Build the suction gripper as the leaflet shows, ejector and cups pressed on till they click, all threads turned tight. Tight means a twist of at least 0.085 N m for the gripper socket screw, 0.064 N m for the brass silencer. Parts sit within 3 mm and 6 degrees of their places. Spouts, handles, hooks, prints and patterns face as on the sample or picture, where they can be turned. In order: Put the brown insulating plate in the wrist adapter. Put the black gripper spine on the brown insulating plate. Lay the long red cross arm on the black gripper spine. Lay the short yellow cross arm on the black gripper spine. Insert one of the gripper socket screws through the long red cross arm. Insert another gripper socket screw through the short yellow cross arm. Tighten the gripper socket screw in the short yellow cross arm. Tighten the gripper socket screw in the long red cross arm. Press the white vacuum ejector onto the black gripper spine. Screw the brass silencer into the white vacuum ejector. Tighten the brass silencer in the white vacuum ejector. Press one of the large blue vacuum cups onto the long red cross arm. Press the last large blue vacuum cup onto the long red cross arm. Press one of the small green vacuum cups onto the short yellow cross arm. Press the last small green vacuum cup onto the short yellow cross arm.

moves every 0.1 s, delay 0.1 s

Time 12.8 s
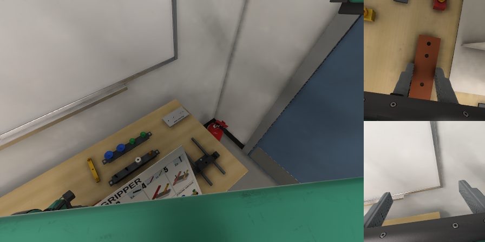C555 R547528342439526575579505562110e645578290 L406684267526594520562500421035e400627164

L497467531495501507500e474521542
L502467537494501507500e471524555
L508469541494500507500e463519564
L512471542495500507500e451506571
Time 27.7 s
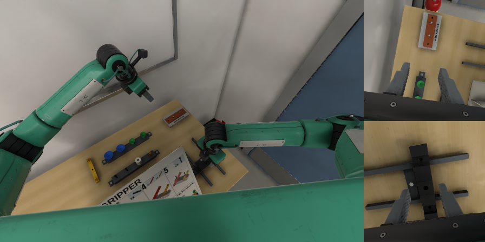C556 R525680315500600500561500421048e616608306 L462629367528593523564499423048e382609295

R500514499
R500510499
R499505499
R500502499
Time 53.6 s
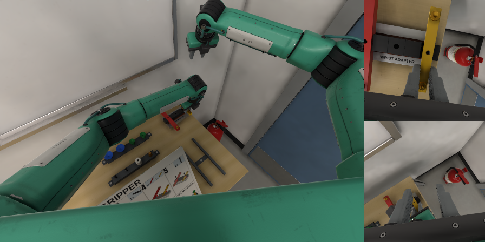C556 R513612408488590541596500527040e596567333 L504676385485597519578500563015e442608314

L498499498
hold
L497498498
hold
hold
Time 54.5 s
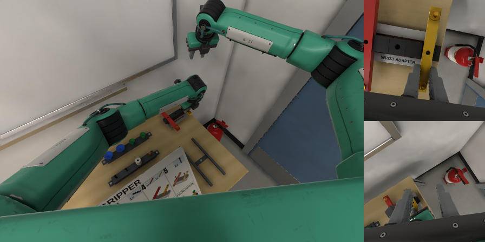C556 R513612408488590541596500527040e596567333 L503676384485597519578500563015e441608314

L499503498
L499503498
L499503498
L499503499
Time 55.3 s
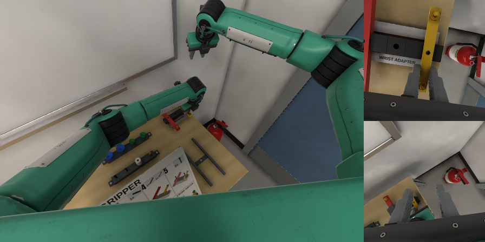C556 R513612408489590541596500527040e596567333 L503679384486597517578500563015e443609313

L500503499
L500502499
hold
hold
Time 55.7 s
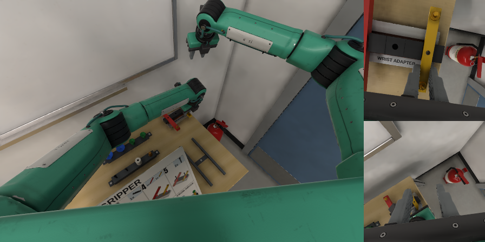C556 R513612408489590541596500527040e596567333 L503681385485597518577500563015e444609313

L500500498500500500513
L500499498
hold
L499498499
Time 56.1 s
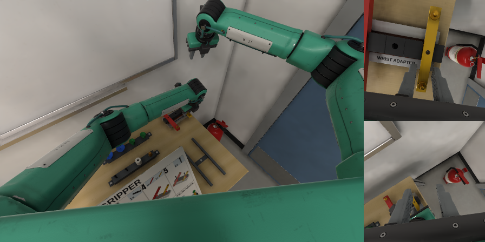C556 R513612408489590541596500527040e596567332 L504681384485597518577500563028e444609313

hold
hold
hold
hold
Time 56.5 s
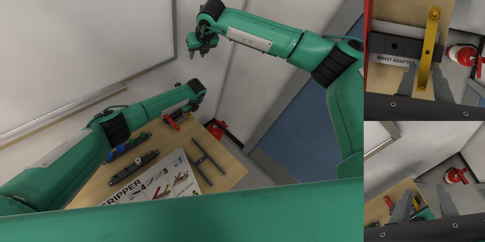C556 R513612408489590541596500527040e596567333 L503681384485597518577500563028e443609313

L499492498
L499485498
L497477496
L493473492
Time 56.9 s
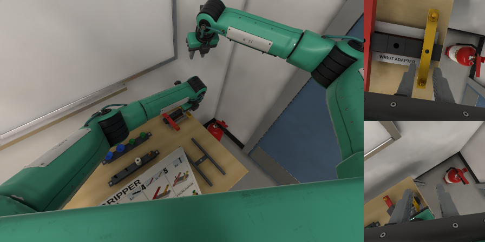C556 R513612408488590541596500527040e596567333 L503675384485597518578500563028e441608314

L482475482499499499500
L473479471498498499500
L465485464497497498500
L463489461497496498500
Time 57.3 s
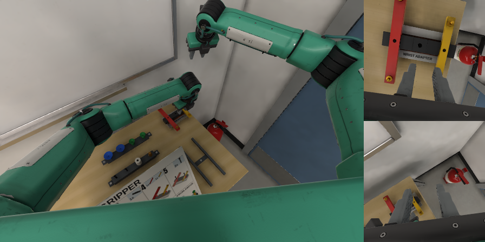C556 R513612408489590541596500527040e596567333 L492666372487598515575500566028e424609312

L462492459497496498500
L462494459497496498500
L462496459497497498500
L462497459497497498500
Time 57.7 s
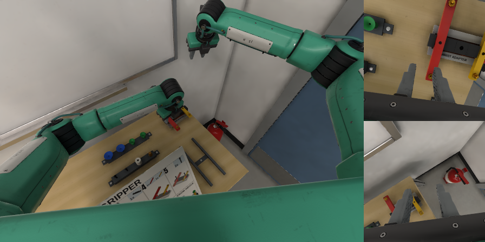C556 R513612408488590541596500527040e596567333 L478663357489599512572500569028e403613304

L462498459496496498500
L462498459496496497500
L462499459497496497500
L462499459497496498500
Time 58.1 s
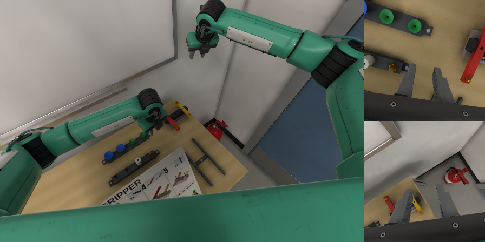C556 R513612408489590541596500527040e597567333 L462662340492599508569499573028e385615292

L463500458497496498500
L463500459497497498500
L463501460497497497500
L463501460497496497500
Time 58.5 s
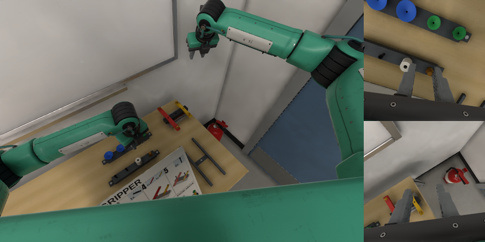C556 R513612408489590541596500527040e597567333 L445663321496600503564500577028e368613277

L463502459497496498500
L464503460498496498500e465480459
L467505463498497498500
L470507468498498498500
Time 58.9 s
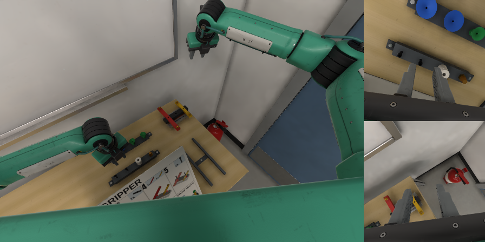C556 R513612409489590541596500527040e597567333 L431664307499600501561500580028e353605259

L479508477
L488507486
L496504494
hold
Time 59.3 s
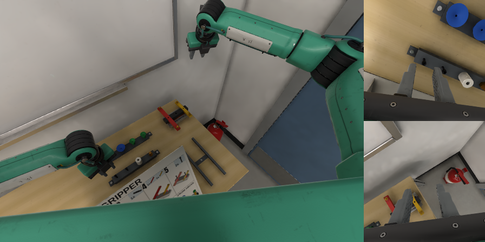C555 R513612409489590541596500527040e597567333 L425667301500600500560500580028e348601250

hold
hold
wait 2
L502500499
hold
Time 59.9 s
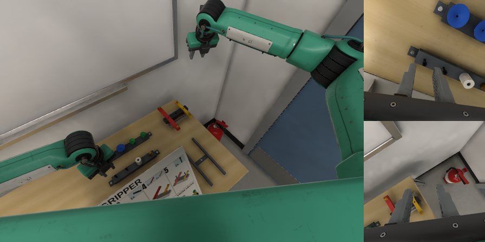C556 R513612409489590541596500527040e597567333 L425667301500600500560500580028e348601250

hold
hold
L503503498
L505508497
L506516497
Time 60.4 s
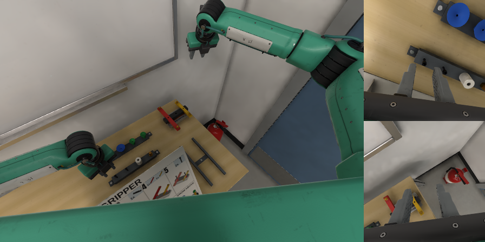C556 R513612409489590541596500527040e597567333 L426669300500600500560500580028e349602251

L506521496
L504520497
L502516499
L501512499
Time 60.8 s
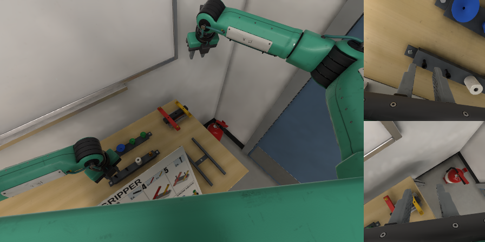C556 R513612409489590541596500527040e597567333 L428676300500600500560500580028e351606250

L501508499
hold
hold
L500499499500500500472
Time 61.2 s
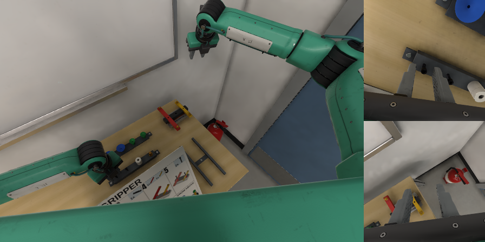C556 R513612409489590541596500527040e597567333 L428680300500600500560500580028e351607250

hold
hold
hold
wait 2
L501493499
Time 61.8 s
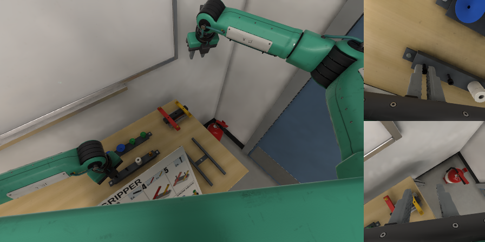C556 R513612409489590541596500527040e597567333 L428680300500600500560500580009e351607250

L501486500
L503478503501499500500
L507473508500498500500e502496513
L516473520500494500500e510504525
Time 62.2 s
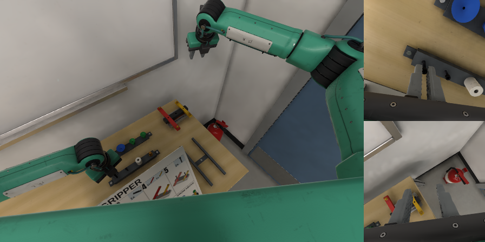C556 R513612409489590541596500527040e597567333 L428673301500600500559500581009e351605252

L524476532500490500500e520513535
L528482539500487501500e528518540
L530486542500486501500e532517542
L531490542500486500500
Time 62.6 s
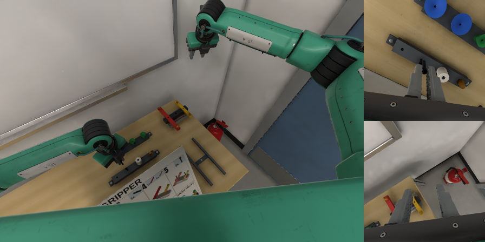C556 R513612409489590541596500527040e597567333 L438664315500600500546500589009e361612268

L530492541501486500500
L530493541501486500500
L531494542501486500500
L531496543500486500500
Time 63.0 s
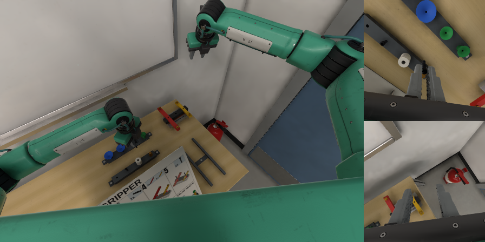C556 R513612409489590541596500527040e597567333 L452661335500600500524500597009e376617283

L530497543500486500500
L530497543501486500500
L530498543501486500500
L530499543501486500500
